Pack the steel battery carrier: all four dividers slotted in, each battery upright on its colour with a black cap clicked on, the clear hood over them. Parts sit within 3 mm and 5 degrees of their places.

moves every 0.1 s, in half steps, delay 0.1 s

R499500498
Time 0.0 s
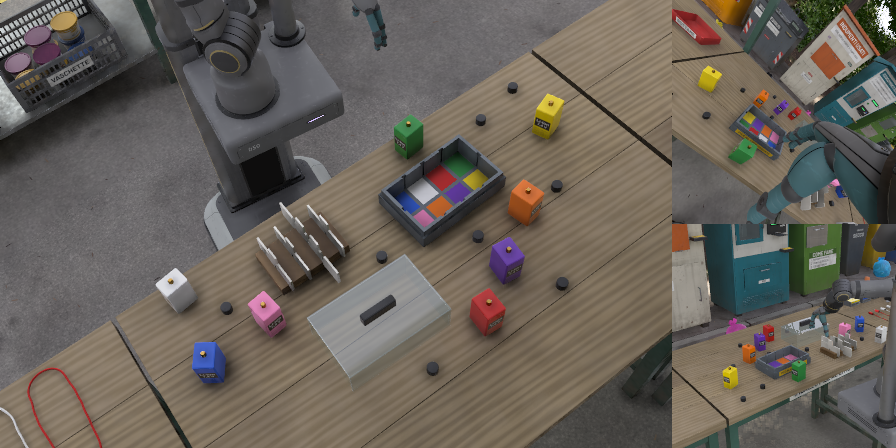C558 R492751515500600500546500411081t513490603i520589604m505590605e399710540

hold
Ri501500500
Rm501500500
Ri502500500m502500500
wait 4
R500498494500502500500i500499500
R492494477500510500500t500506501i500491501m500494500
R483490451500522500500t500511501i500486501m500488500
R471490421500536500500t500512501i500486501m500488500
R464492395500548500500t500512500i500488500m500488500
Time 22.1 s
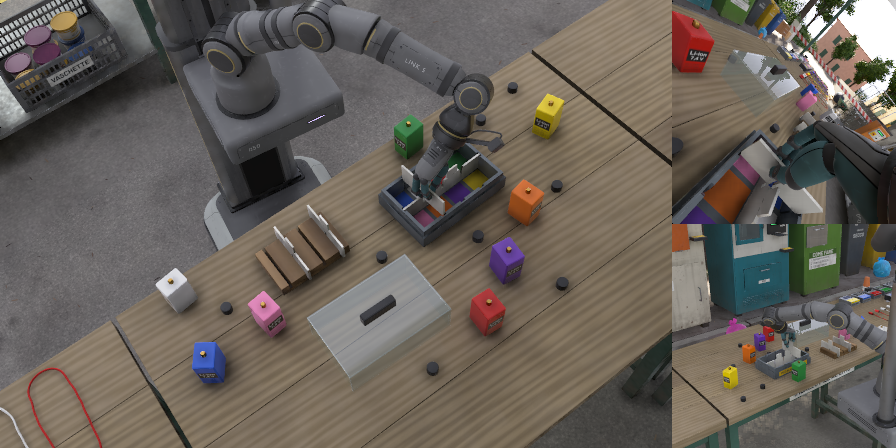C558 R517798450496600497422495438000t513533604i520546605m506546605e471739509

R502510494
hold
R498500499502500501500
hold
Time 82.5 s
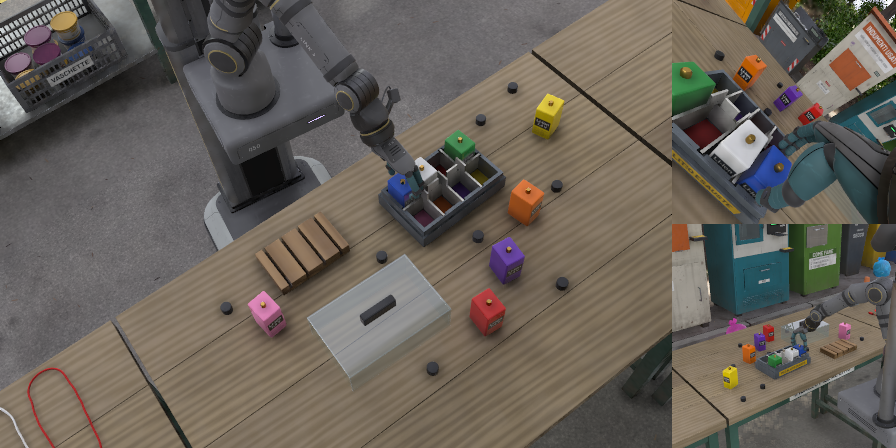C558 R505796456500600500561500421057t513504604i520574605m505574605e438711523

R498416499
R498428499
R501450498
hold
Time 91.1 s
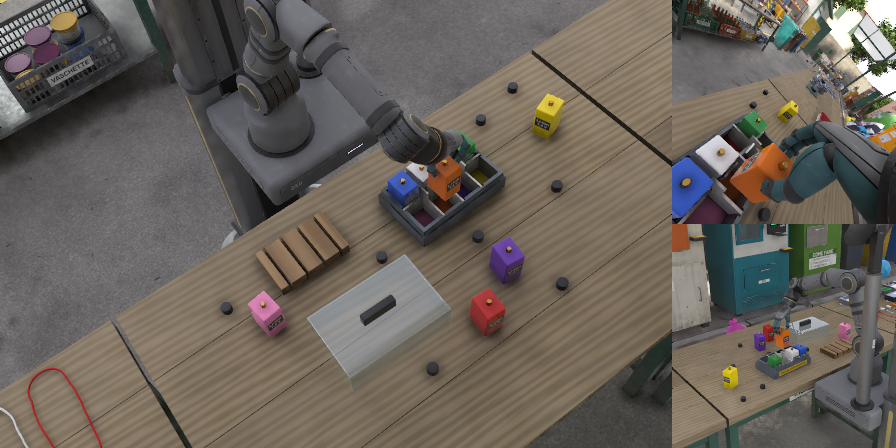C558 R524778452500600500578500562036t513515604i520563605m506563605e455711489

hold
hold
R500518500501500502500
R500538500503500505500
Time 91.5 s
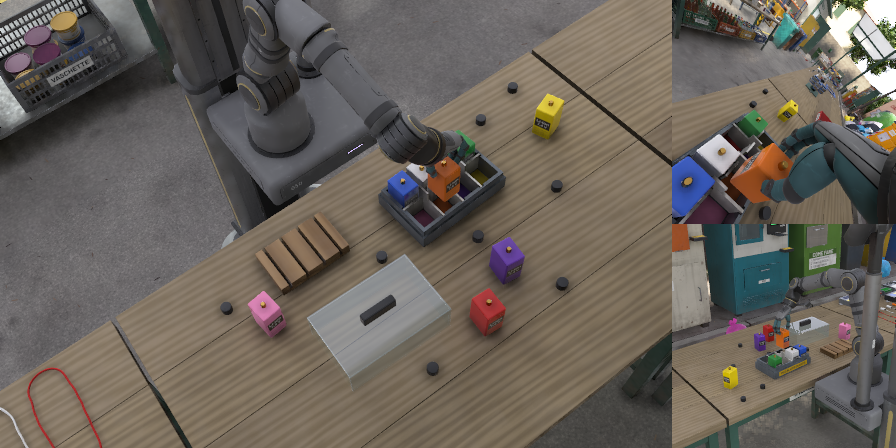C558 R524779452500600500579500561036t513515604i520563605m506563605e455711489

R500556500
R500560500
R498564499
R498562499
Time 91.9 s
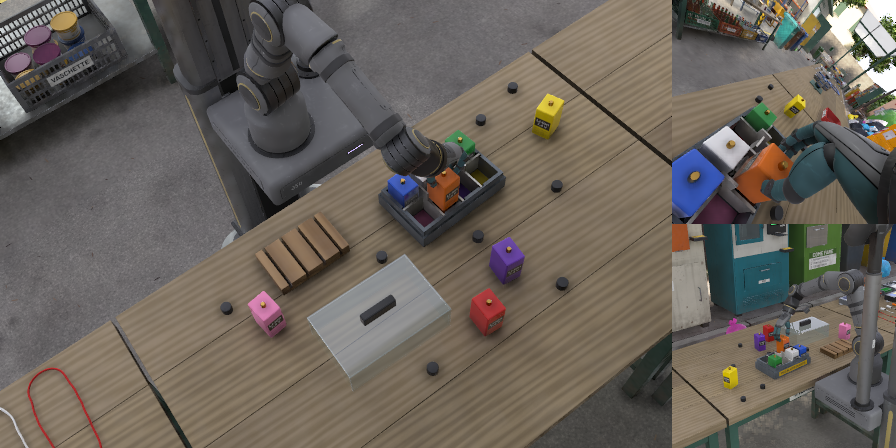C558 R524787452498600501579501561036t513515604i520563605m506563605e457712487

R498552499
R498538499
R498520499
hold
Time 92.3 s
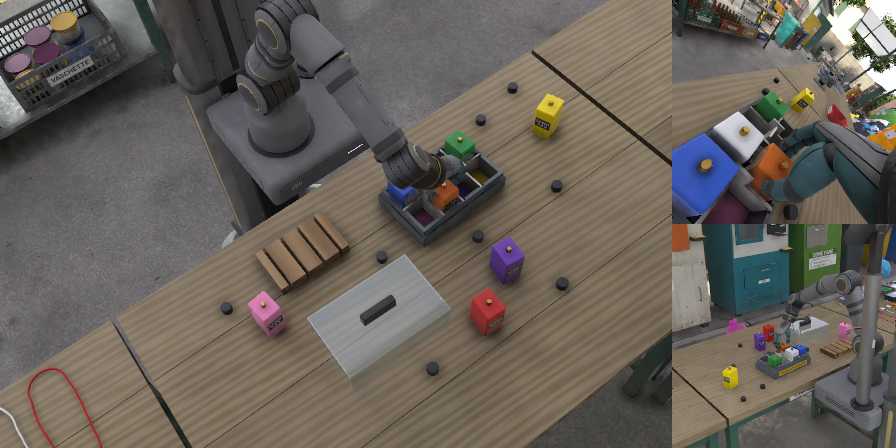C558 R524797452498600501579501561036t513515604i520563605m506563605e460714484

R501500498
hold
hold
Rt501510498i500495499m499495499
Rt500503500i500498500m500498500
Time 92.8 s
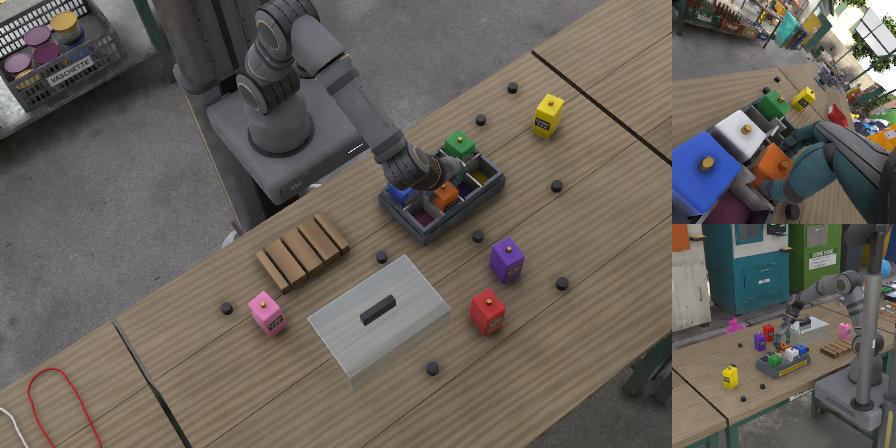C558 R524798452498600501579501561036t513515604i520563605m506563605e460714484

Rt500499500i500501500m500501500
Rt500499500i500502500m500502500
Rt500499500i500502500m500502500
Rt500498500i500503500m500503500
Rt499495500i500506500m500506500
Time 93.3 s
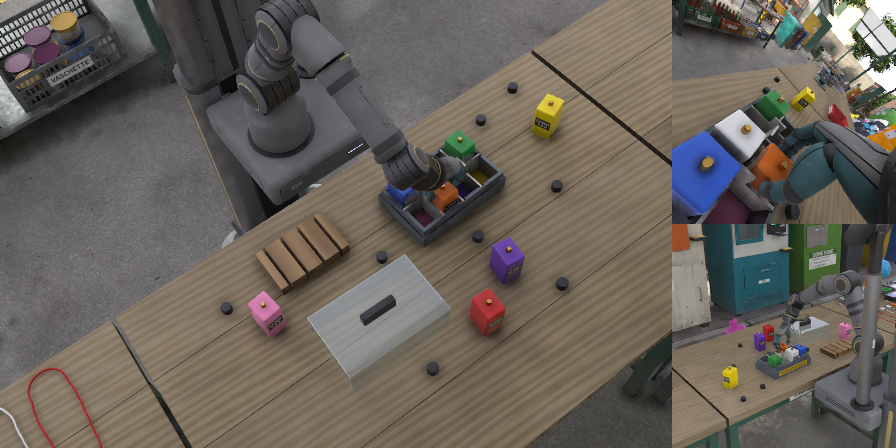C558 R524798452498600501579501561040t514512604i520564605m505565605e460714484

Rt499494500i500506500m500506500
Rt499496500
hold
R498496499i500501500m500501500
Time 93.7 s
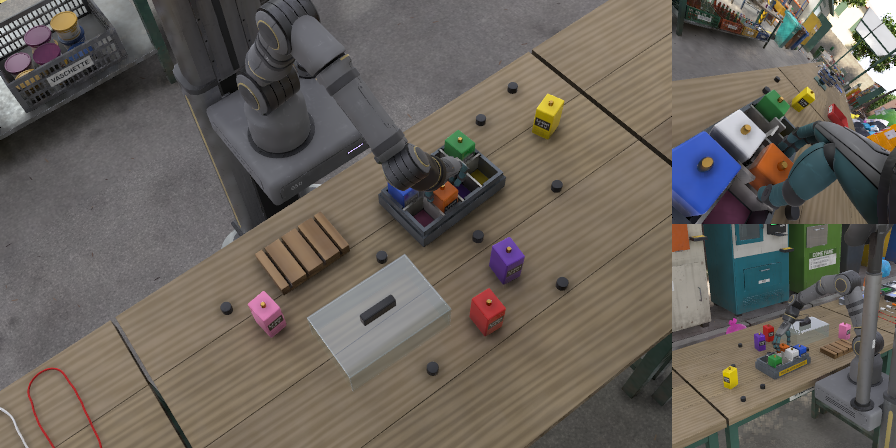C558 R524798452498600501579501561051t513507605i520571605m506571605e460714484

R498470499
R503442503500502500500
R524420518500514500500
R547422539500530500500
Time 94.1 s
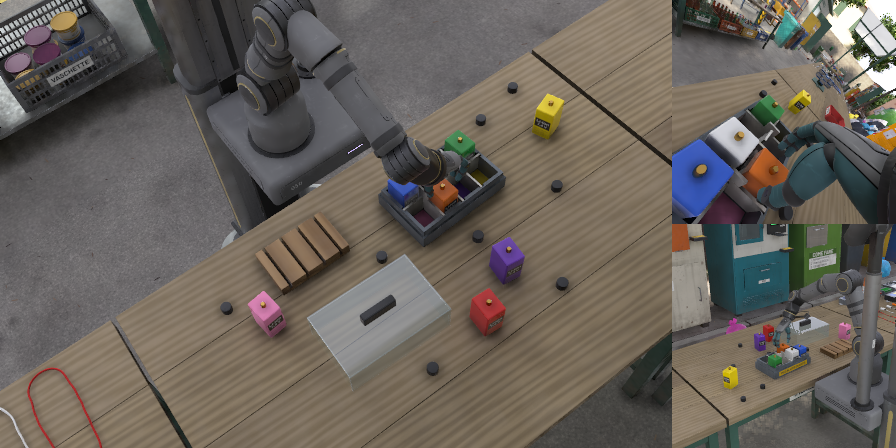C558 R524794452498600501579501561052t513507604i520571605m506571605e459713485

R579444565500552500500
R602472585499566498500
R617492597499574498500
R620500600498576499500
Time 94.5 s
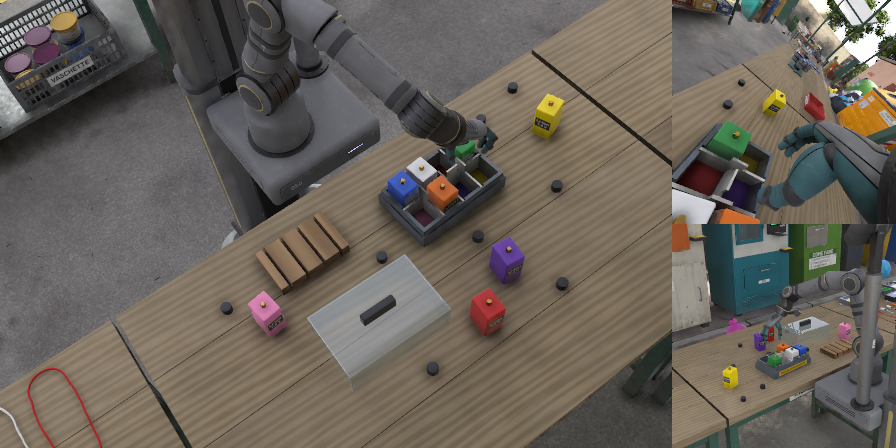C558 R538783464498600501594501533052t513507604i520571605m506571605e455710493

R619500598498576499500
R617502597499574498500
R612508592499572496500
R609516589499568496500
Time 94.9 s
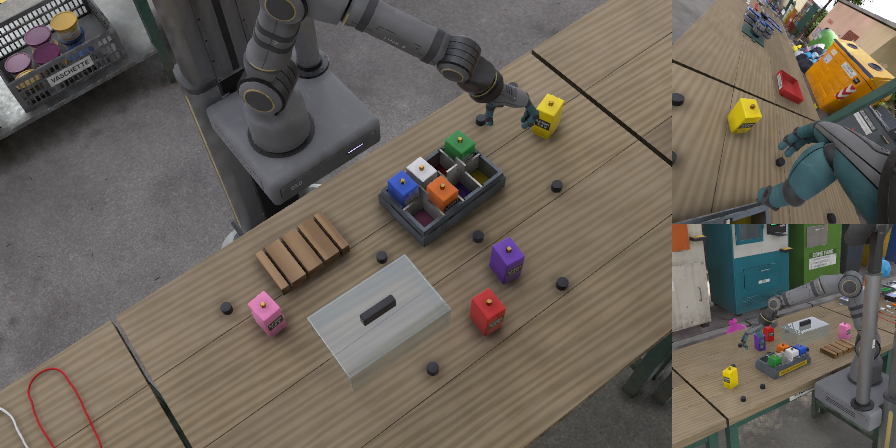C558 R559783481498600501599502488052t513507604i520571605m506571605e460711499

R601526582497564497500e591544573
R592530575497558497500e591556579
R572534559496548499500
R551532540498534499500
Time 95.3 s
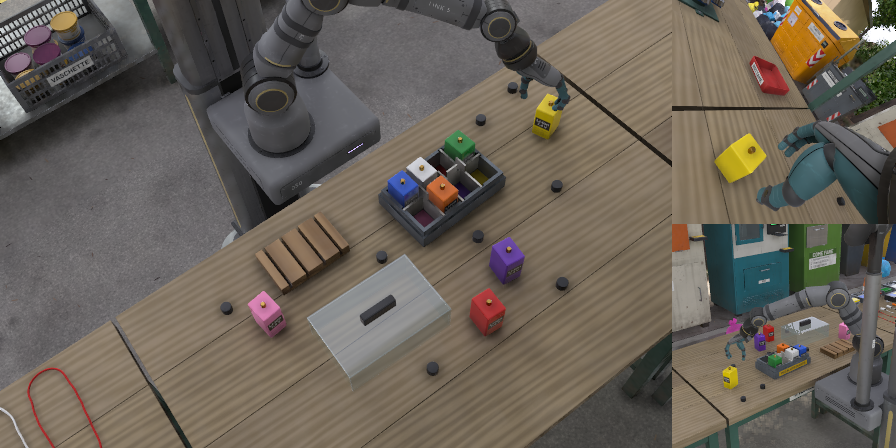C558 R577788496500600501588501452052t513507604i520571605m506571605e475717509

R527524521498520499500
R510512507
hold
hold
